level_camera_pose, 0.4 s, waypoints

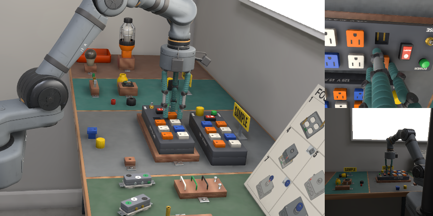R 70 534 1420, 0 100 0, -85 0 53, 32. Base. Camera 1425, 3 34 94, 100 -7 0
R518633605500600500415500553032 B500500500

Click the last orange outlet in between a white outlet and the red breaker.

R518635605500600500416500554021 B500499500
